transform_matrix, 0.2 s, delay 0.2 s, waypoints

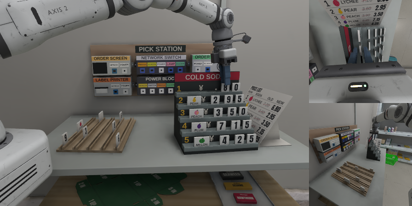R 594 -557 222, 4 -14 -99, -97 -25 0, 19. Camera -226 -404 337, 96 15 -24, 15 -99 -1
matrix: 0.247 -0.968 0.040 0.594 -0.958 -0.250 -0.139 -0.557 0.144 -0.004 -0.990 0.222; gripper: 0.019

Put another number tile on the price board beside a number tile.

matrix: 0.243 -0.969 0.040 0.586 -0.959 -0.246 -0.140 -0.545 0.145 -0.005 -0.989 0.240
